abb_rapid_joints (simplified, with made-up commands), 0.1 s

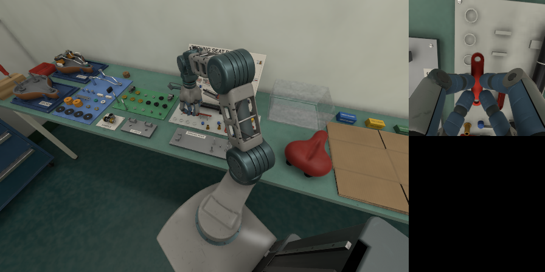R joints 74 -64 27 91 0 61 87, 521 -240 863, 1 -1 -100, -14 -99 0, 15, tips 0 -17 158, 18 0 158, 0 17 158, -18 0 158. Torso joints 500. Camera -3 115 1465, 47 -39 -79, -64 -77 0
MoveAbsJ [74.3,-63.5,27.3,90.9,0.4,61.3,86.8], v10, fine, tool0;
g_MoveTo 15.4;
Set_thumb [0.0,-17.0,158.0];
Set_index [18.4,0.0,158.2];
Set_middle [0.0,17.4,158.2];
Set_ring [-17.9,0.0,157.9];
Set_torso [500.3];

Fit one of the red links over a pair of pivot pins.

MoveAbsJ [82.5,-72.0,20.3,100.0,-0.1,59.6,84.0], v400, fine, tool0;
g_MoveTo 0.3;
Set_thumb [0.0,-3.0,150.6];
Set_index [-1.6,0.0,147.0];
Set_middle [0.0,-2.7,146.5];
Set_ring [1.1,0.0,147.1];
